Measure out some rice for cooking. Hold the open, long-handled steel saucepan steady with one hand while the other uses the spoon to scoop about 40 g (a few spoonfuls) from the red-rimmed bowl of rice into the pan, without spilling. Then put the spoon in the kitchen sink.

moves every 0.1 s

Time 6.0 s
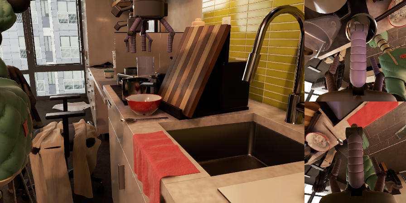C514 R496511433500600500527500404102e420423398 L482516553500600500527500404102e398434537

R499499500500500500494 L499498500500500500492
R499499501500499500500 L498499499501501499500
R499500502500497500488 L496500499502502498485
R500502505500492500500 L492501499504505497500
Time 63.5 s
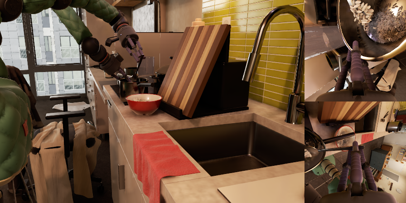C514 R486519521546564439563427472020e418466482 L470551560561568540488558419014e375443535

R498485512484495489500
R497487509488496491500
hold
R498495500497499498500
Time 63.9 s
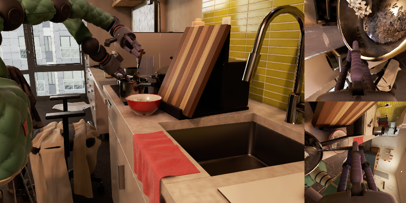C514 R486515526555549432556418486020e414475488 L470551560561568540488558419014e375443534

R500498495502502501500
R501499490505505505500
R502500484509508509500
R502500478512511512500
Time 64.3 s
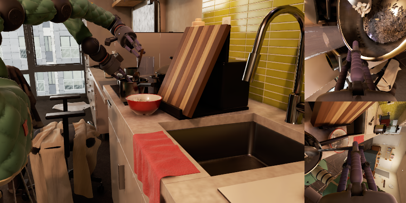C514 R486515524550553432558421481019e416474487 L470551560561568540488558419014e375443534

R501499471513513514500
R500499464513514514500
R499499456511514513500
R500500447508512511500
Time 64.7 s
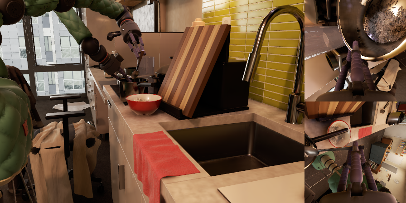C514 R487516513532569435565434462019e422465478 L470551560561568540488558419014e375443535

R502502439505510508500
R504504434503508505500
R506505433499506502500
R508505434495505499500
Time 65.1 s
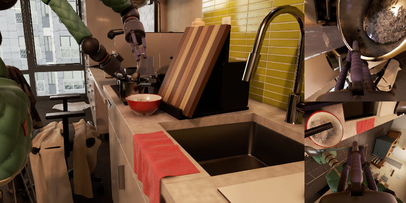C514 R488517493521573435565440453019e427451462 L470551560561568540488558419014e375443535

R510505439488503497500
R512505446483503495500
R512508459479504495500
R512512471478505496500
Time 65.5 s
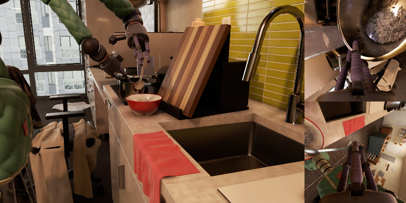C514 R492520475520561424560431460019e431450456 L470551560561568540488558419014e375443535

R509519485480506498500
R506525495483506499500
R502530500490506501500
R499533501497504502500
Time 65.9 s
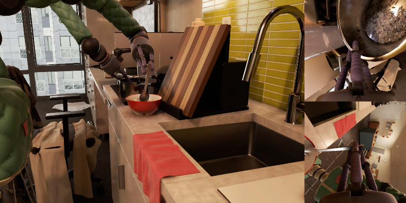C514 R494527472515545412557423471019e436465462 L470551560561568540488558419014e375443535

R499533498506503504500
R499531496514501505500
R500527495520501506500
R500524495523501507500
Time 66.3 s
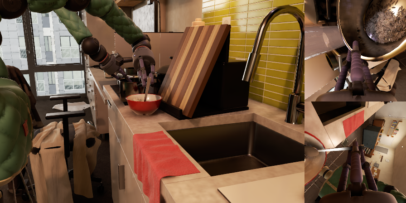C514 R494537472511552415560428464019e438467460 L470551560561568540488558419014e375443535

R500521497524501507500
R499521500524500507500
R498519503525499506500e506478476
R499517505525499505500e505478475
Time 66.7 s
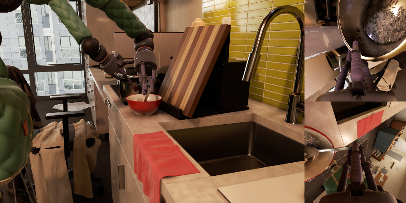C514 R494546472505575434565447445019e440460453 L470551560561568540488558419014e375443535

R500514505525498504500
R501513505525498502500
R503510503526497501500
R504508501526497500500
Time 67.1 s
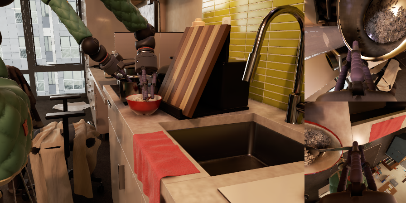C514 R495551474504590457568466435020e440452443 L470551560561568540488558419014e375443535

R504506498526498501500
R504505495525499502500
R501504491524500504500
R498502488523500505500
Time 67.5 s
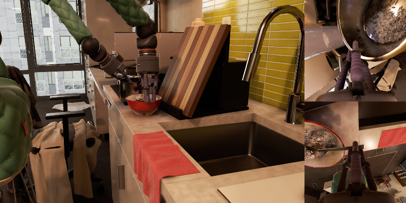C514 R496553473504598481569484430020e440446431 L470551560561568540488558419014e375443535

R495494488520500505500
R493486490517500504500
R492482494511500503500
R493482496507500502500
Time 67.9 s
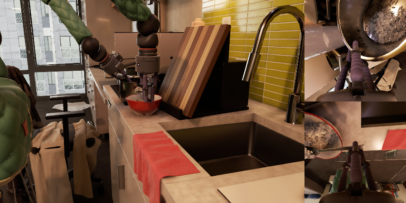C514 R494551469499600504570504428020e438441421 L470551560561568540488558420014e375443535

R495487498
hold
hold
hold
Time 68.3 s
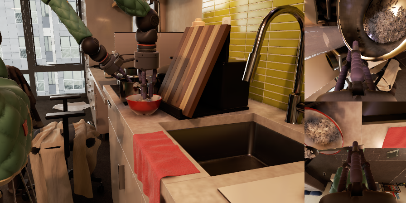C514 R493548469497600507570507428020e437439419 L470551560561568540488558419014e375443535

hold
hold
R497495505
R494492513
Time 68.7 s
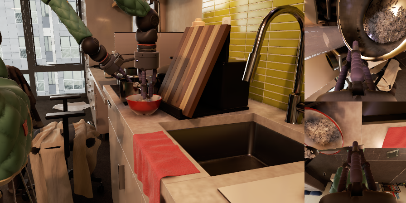C514 R493548469497600507570507428019e437439419 L470551560561568540488558420014e375443535

R490487528
R487483541499500500500
R485481553497500499500
R485480559495500498500
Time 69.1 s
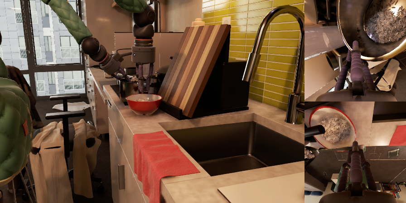C514 R490543481498600505570505428019e435439426 L470551560561568540488558420014e375443535

R487480560491499497500
R491478557487499496500
R494477550483498494500
R496477543480497491500
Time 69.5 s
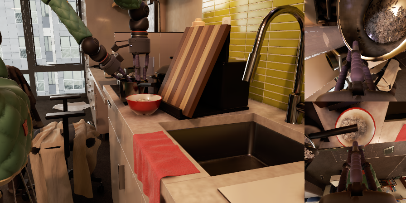C514 R487537500501600492570493429020e433442443 L470551560561568540488558419014e375443535

R497478534479495489500
R498479526479494487500
R498480520480494486500
R498481517480494486500
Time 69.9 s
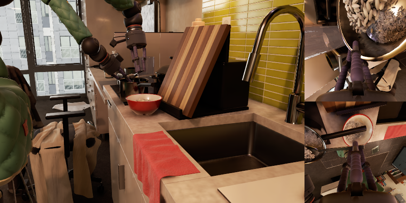C514 R487531509513595472572471437020e429449460 L470551560561568540488558419014e375443535

R498481516480494486500
R498481517480493486500
R498481517480493486500
R498480516480493485500
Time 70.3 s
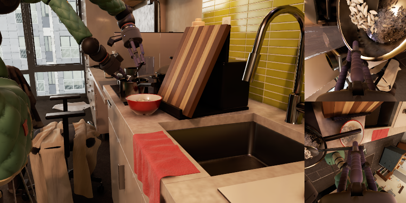C514 R486524516532581451569445454020e423457472 L470551560561568540488558419014e375443535

R497481516480493485500
R498480516480493485500
R498481516480493486500
R498482515482494487500
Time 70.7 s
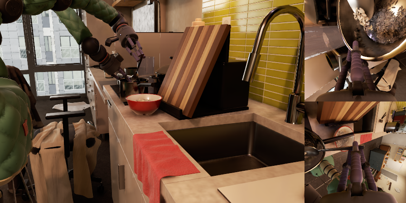C514 R486519522547562437562426474020e418467483 L470551560561568540488558419014e375443535

R497486511486495490500
R498490507490497493500
R499494502
R500496498499501499500
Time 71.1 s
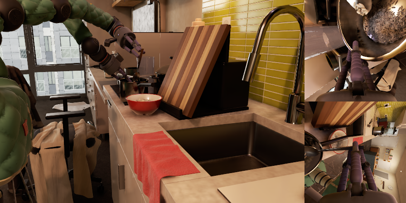C514 R486515526555548432556418487019e414475488 L470551560561568540488558419014e375443535

R500498492504503503500
R501499486508506507500
R501500479511510511500
R501500474513512513500
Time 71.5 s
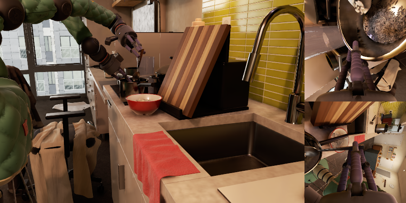C514 R486515523550554432558421481019e417473486 L470551560561568540488558419014e375443535

R500499466513514515500
R499499459511515514500
R500499448507514512500
R500500441503512508500
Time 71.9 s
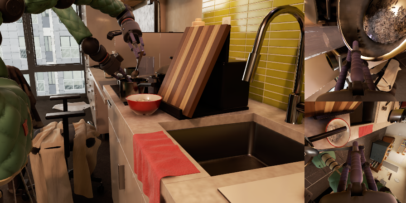C514 R487516513531569434565434461019e423463476 L470551560561568540488558419014e375443535

R502500436499510504500
R503501437495508500500
R503501448490505498500
R504501462485503496500
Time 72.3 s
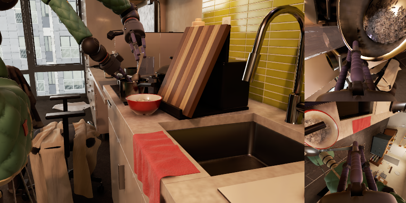C514 R488516491520568429562435456019e428452464 L470551560561568540488558420014e375443535

R504500477481502494500
R504500487480501494500
R503500492482500494500
R502499495487500496500
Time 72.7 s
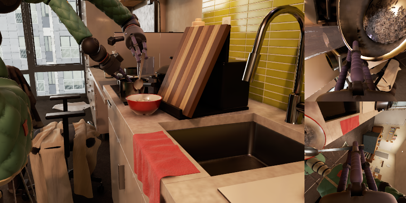C514 R489517485523551417558424470019e429458466 L470551560561568540488558419014e375443535

R501498496492500497500
R500498498
hold
hold
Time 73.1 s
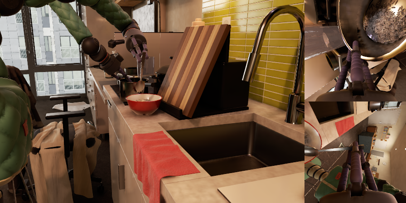C514 R489517485524544413556421475019e430461468 L470551560561568540488558419014e375443535

hold
hold
hold
R499498499499498499500 L499499500502499501520
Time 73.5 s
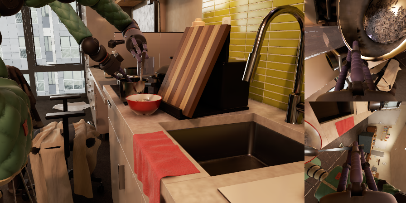C514 R489517485524544413556421475019e430461468 L470551560561568540488558419014e375443535

R498498501497496498500
R497497504494492495500
R496496507491489493500 L500499499
R495495508489486491500
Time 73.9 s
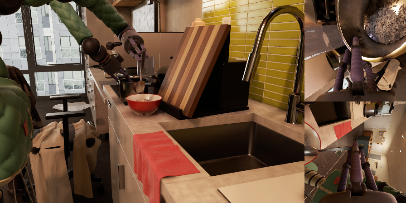C514 R489517487534536413553416486019e428460469 L470551561560568541488559420034e376443535

R495495509488485491500
R496496507490487492500
R497497504494491494500 L499497499
R499500497500497498500 L497495498
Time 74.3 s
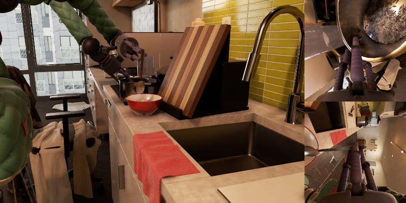C514 R488516489548524415547412502019e424459471 L470551560560568541488559420034e376443534

R500501490507502502500 L494492495
R500504482513506506500 L489487492
R501504477517509508500 L485481489
R501506474520510510500 L478475485
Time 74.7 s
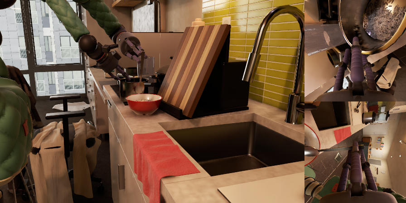C514 R488518484541538417552415487019e426455467 L466547558560568541488559420034e373440533

R501506474521511510500 L472470484
R501506474521511510500 L464466484
R501506475521511510500 L457463484
R501506475521511510500 L451460484
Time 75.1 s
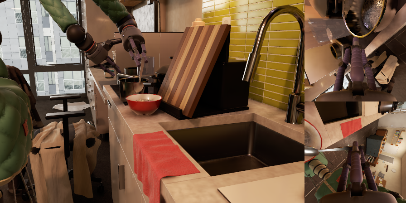C514 R489520476525560424557428462019e429448457 L455536553560568542488559420034e360432530

R501506475521512509500 L449459485
R502510474521512508500 L450461486
R503513474521513506500 L455465488
R503519474521513503500 L465473490
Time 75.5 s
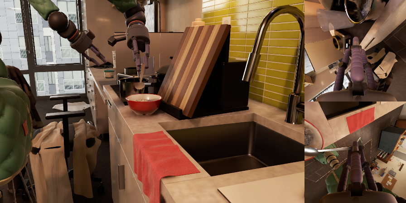C514 R490524468510578438556444439019e432442445 L439524549561568542488559420034e340424525

R504522474521514501500 L476481493
R504525475521515500500 L486489496
R504526475521515500500
R504526475521515499500
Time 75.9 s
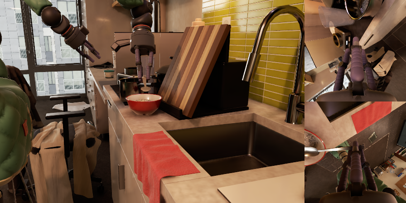C514 R491532461502589454546459421019e434439432 L435521548560568541488559420034e332422523

R504526475521515499500
R504525474521515499500
R505525475520515499500
R509523475518517498500
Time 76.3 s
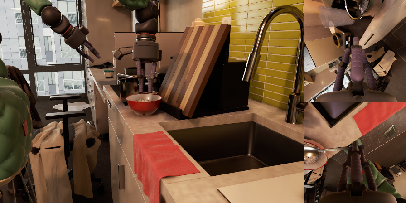C514 R493542452497598479528481406019e435438420 L435521548560568541488559420034e332421523

R512521476516518498500
R518518477512521497500
R522514479508522497500
R526512480506524497500
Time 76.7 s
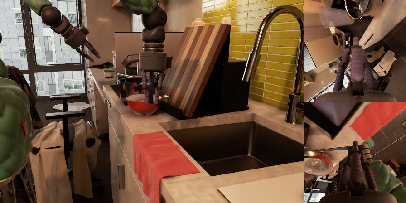C514 R499548445496600493505493400019e437440411 L435521548560568541488559420034e332421523

R528511480505524497500
R529511479504525497500e516515489
R529511480504525497500e517515490
R531512485503524497500
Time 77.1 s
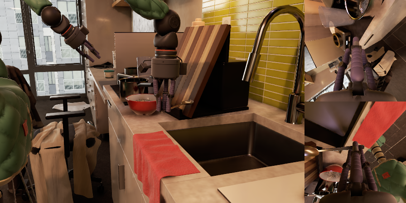C514 R509552438498600498477498403019e442444407 L435521548560568541488559420034e332421523

R534513490503522497500
R539515499502519498500
R543518507501517499500
R542523512500514499500
